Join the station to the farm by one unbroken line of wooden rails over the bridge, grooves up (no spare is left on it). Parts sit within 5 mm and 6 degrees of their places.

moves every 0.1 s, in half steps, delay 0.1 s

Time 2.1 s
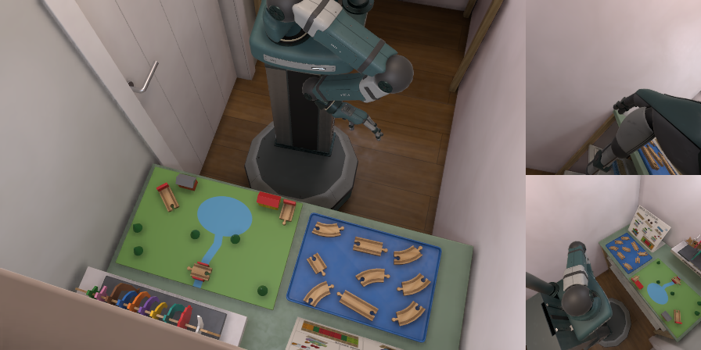C567 R560856437541588474570452447096t515488623i521606624m504606625e567759427

hold
Rm500498500
Ri498500500m500481499
Ri496500500m500456485
Ri495500500m501444462
Rm502457456
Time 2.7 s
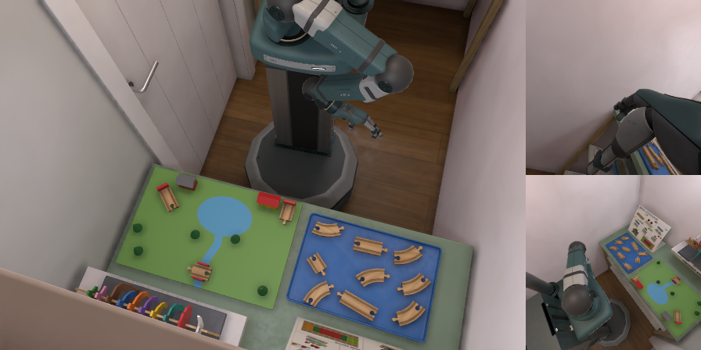C567 R560856437541588474570452447087t515488623i518605624m504574618e567759427

Ri498500500m502481468
hold
Rm501499493
Rm500500495
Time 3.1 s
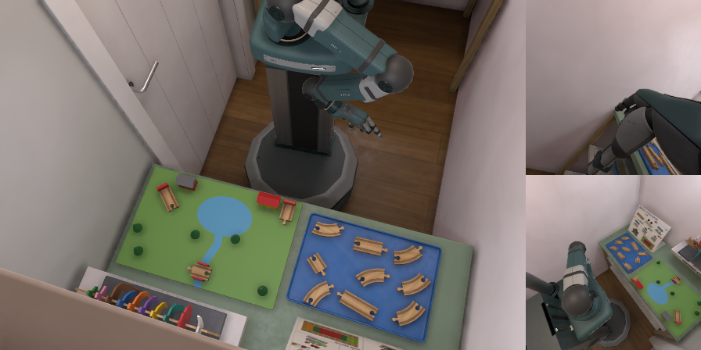C567 R560856437541588474570452447072t515488623i516605624m506544579e567759427

hold
R500498500
hold
hold
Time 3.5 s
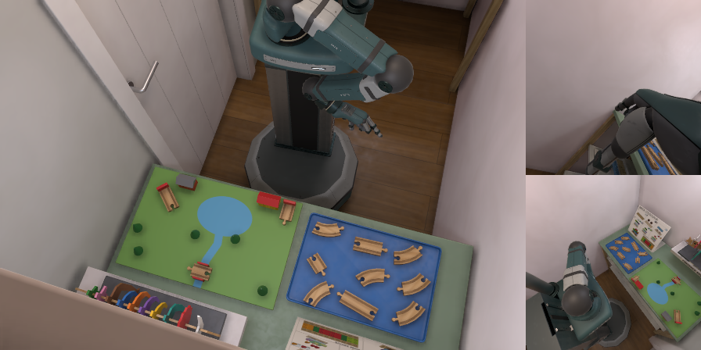C567 R560856437541588474570452447072t515488623i516605624m506544575e567759427

R501500498
R508500494
R520498487
R536496475
R550492464501500502500
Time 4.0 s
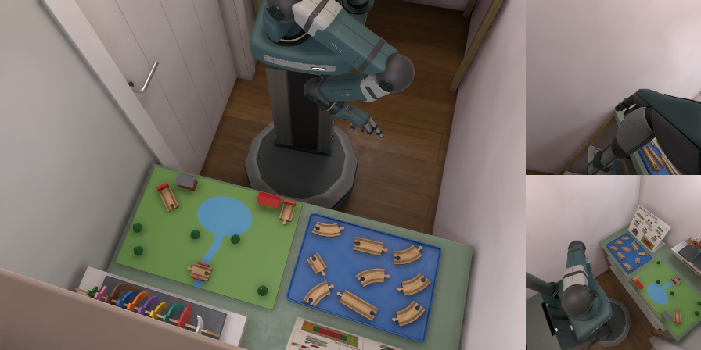C567 R562856436541588475570452447072t515488623i516605624m506544575e567757427

R560486457
R567476453503500505500
R570464451504500507500
R569452453506498510500
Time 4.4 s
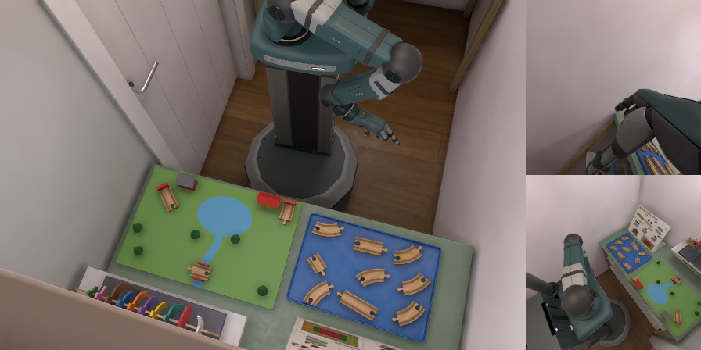C567 R575853427539589476571454447072t515488623i516605624m506544575e569743426

R564438458507498512500
R559424461510498515500
R551412467512498518500
R541402474511498520500
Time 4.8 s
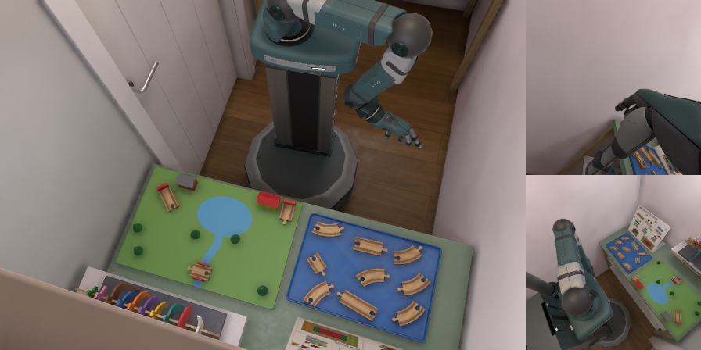C567 R589840418531593481575464445072t515488623i516605624m506544575e568716427

R530394483513498520500
R522390489514498523500
R514392496514498523500
R508396500513498520500
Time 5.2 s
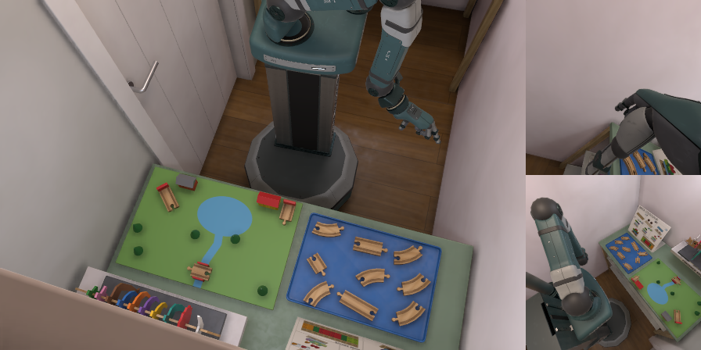C567 R596818414516598490580481444072t515488623i516605624m506544575e556684436

R503408503511498520500
R499422504510498517500
R499444504507498512500
R499464502506500508500
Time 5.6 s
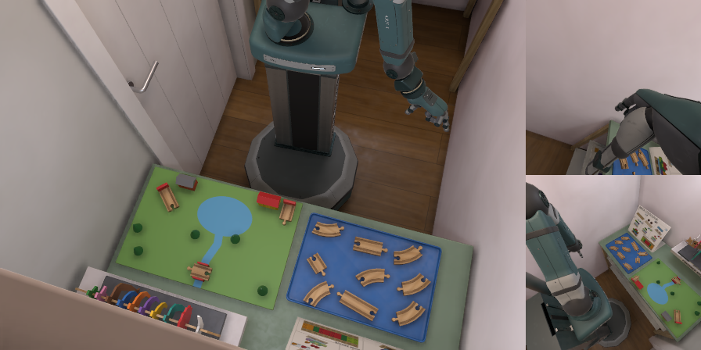C567 R596798415503600499583497444072t515488623i516605624m506544575e540665447

R500482500503500505500
hold
hold
hold
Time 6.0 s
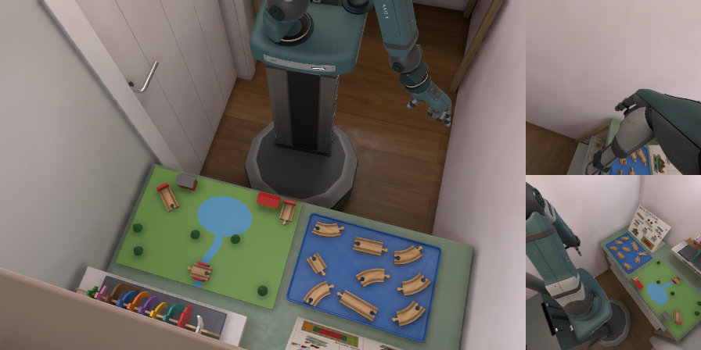C567 R596793415499600501583502445072t515488623i516605624m506544575e536662450

B501500497
B503500490
B506500478
B509500466
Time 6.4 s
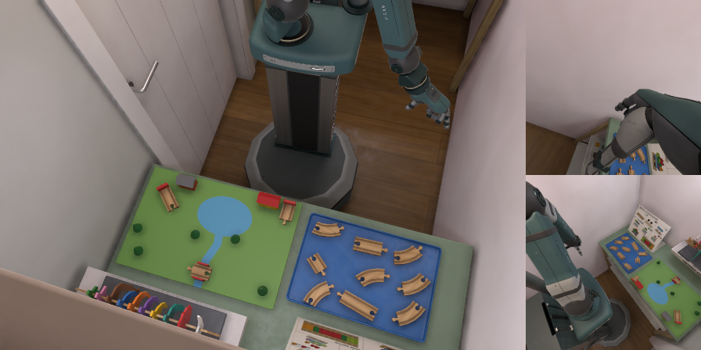C567 R594793413498600501582502443072t515488623i516605624m506544575e536662449

B513499455
B515499445
R499500498 B517499438
R498500499 B519499432
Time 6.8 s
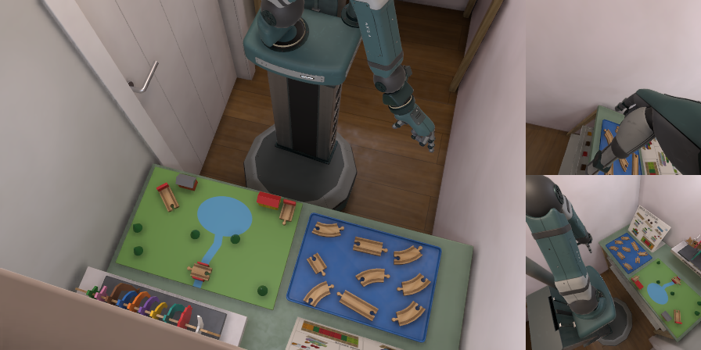C567 R580793395499600501573502432072t515488623i516605624m506544575e529662440

B521499427
B522498423
R498500499 B522498420
B522498422
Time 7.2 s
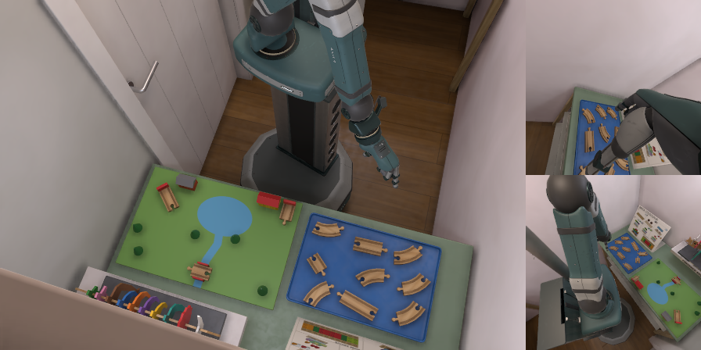C567 R558794375499600501559502419072t515488623i516605624m506544575e515662428

B521498425
B520499429
B519499434
B517499441
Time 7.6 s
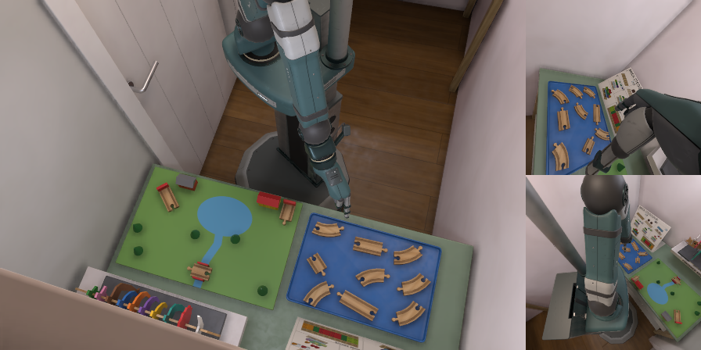C567 R523794355499600502536502407072t515488623i516605624m506544575e497662419

B514499448
B511499459
B509499469
B506500481
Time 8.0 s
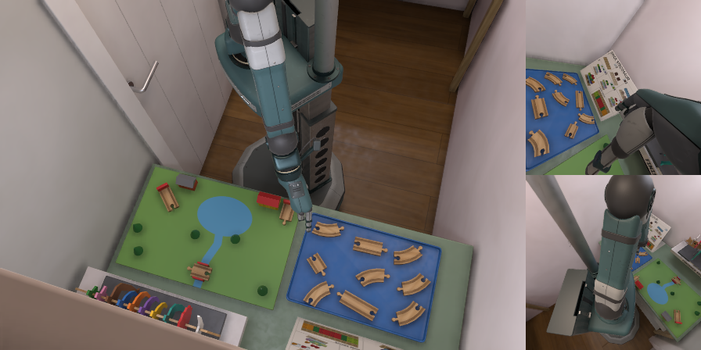C567 R502794349500600502522502403072t515488623i516605624m506544575e484662415

R502500501
hold
hold
hold
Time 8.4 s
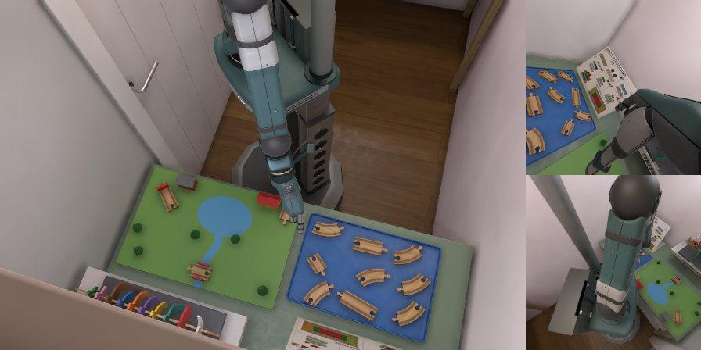C567 R499794348500600502520502402072t515488623i516605624m506544575e481662414

hold
hold
R502506501
R502514501e500516500
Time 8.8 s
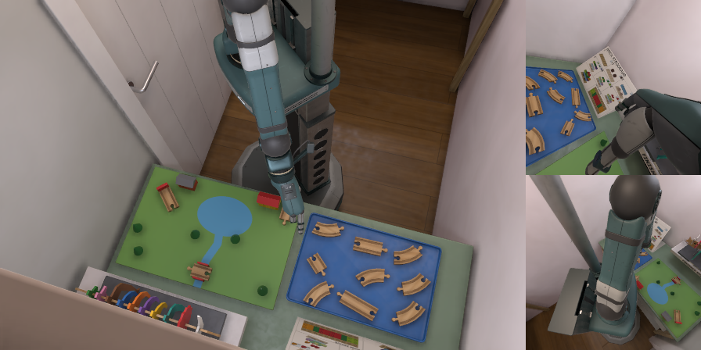C567 R499794348500600502520502402072t515488623i516605624m506544575e481662414

R500526500e499528504
R498536501e499538504
R499544502e501542498
R500552500e503548490
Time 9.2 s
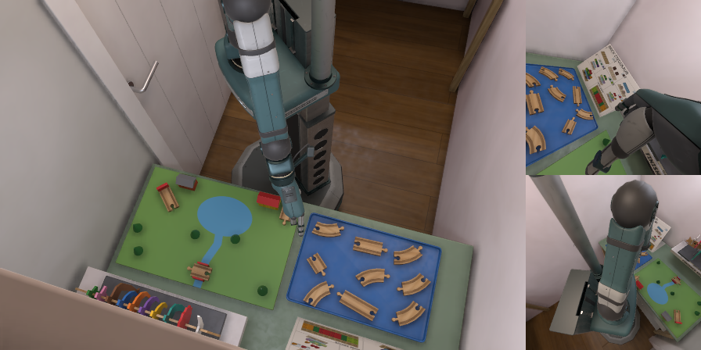C567 R498799348500600502520502402072t515488623i516605624m506544575e481668414

R501550498e502546492
R500544500e501544498
R499540502e499542502
R499540502e500542500
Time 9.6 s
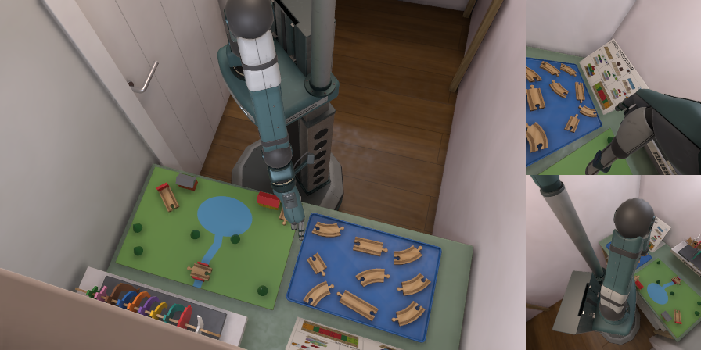C567 R499810348500600502520502402072t515488623i516605624m506544575e481678412

R500540500e500540500
R500540500e500540500
R500538500e499540502
R500540500e500542500
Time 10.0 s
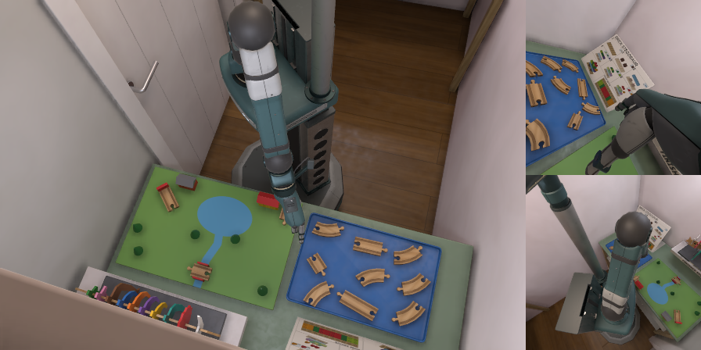C567 R499820348500600502520502402072t515488623i516605624m506544575e481686412

R500542500e500542500
R500542500e500542500
R500542500e500542500
R499540502e499540502
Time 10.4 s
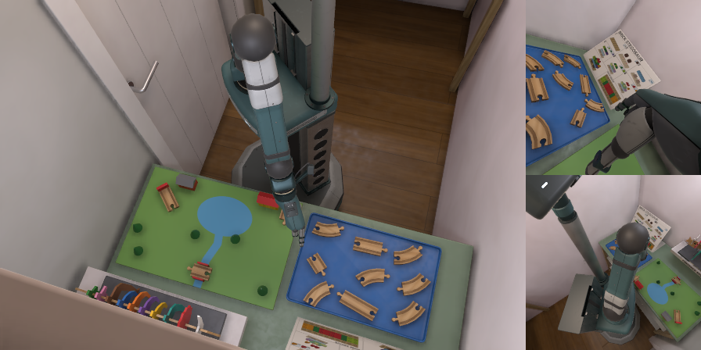C567 R499829348500600502520502402072t515488623i516605624m506544575e481695412

R499540502e499540502
R500542500e500542500
R500542500e500542500
R500540500e499540502
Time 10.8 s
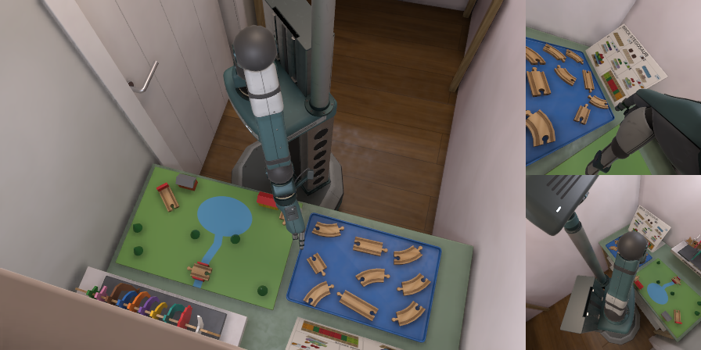C567 R499838348500600502520502402072t515488623i516605624m506544575e481705412

R500534500e498538506
R500526500e499532512
R500516500e498520508
hold
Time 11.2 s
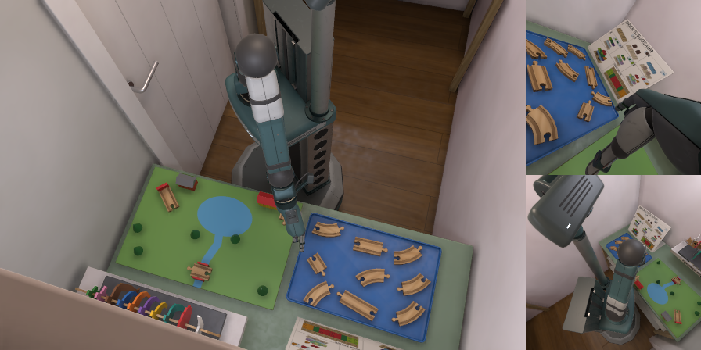C567 R499845348500600502520502402072t515488623i516605624m506544575e481713414

hold
hold
hold
R507502498t500502501i499498501
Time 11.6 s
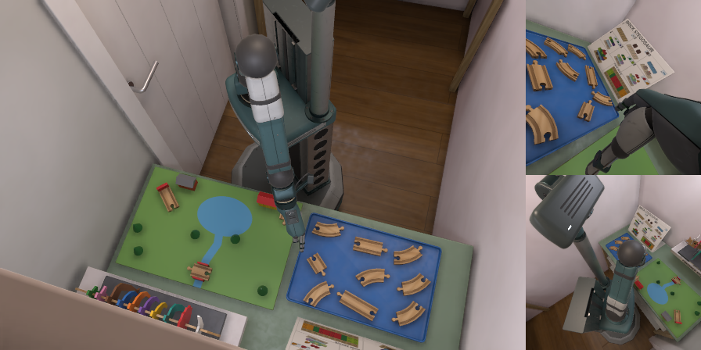C567 R499845348500600502520502402072t515488623i516605624m506544575e481714414

R516504494500498500500t500512501i499489501
R540508484501494498500i500488501
R566512471501490496500t500512501i500487501
R593516458499488496500t500508499i500488500
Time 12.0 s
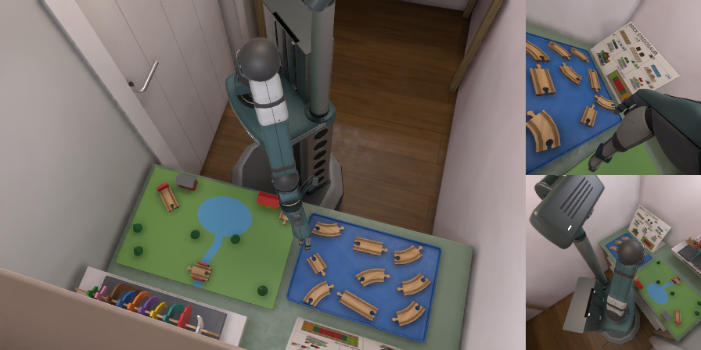C567 R505846345501600502523502403056t515498626i515594625m506544575e483715412

R614518451500486494500t500506499i500488500
R627520448502488494500t500509500i500490500
R632520446502488492500t500510500i500496500
R632520446500490492500t500504500i500496500
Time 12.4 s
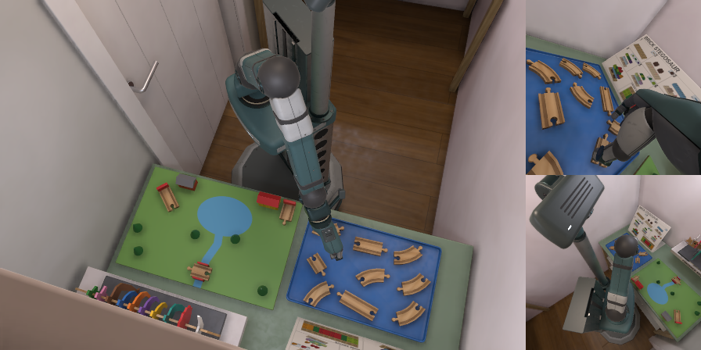C567 R529850335504600504533502405040t515508625i515581626m506544575e493723405

R632520446500492492500t501515498i502483497m500500497
R632520446500492492500t500503500i500499500m500500499
R630522445500494494500t500510499i500493499m500500499
R630522445502494492500t500496500i499509501m500500502
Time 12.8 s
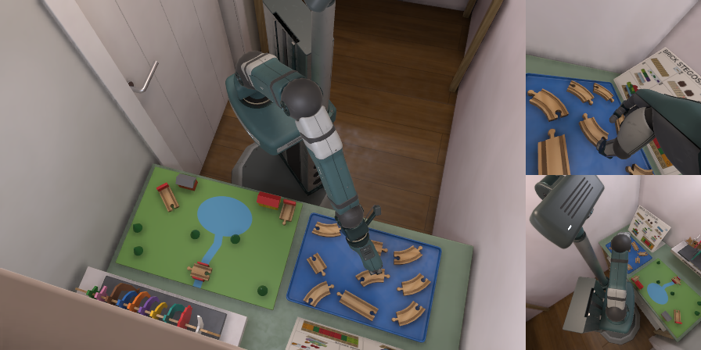C567 R553854324508600505538502408024t516518624i516570624m506544573e506735398

R627522447502496492500
R613526453m500500501
R592534461500498494500
R561542474
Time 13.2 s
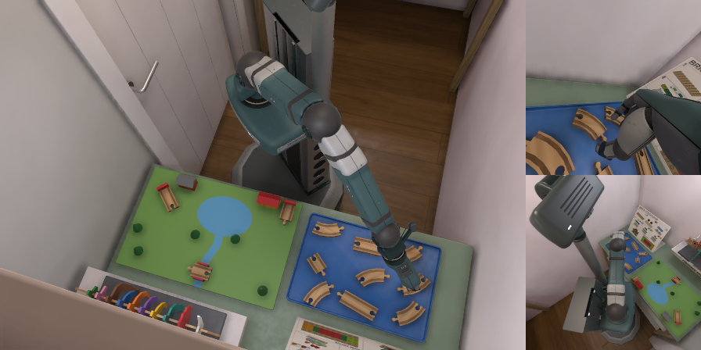C567 R582860312512599508541502409031t516515624i515579625m506544574e517755392

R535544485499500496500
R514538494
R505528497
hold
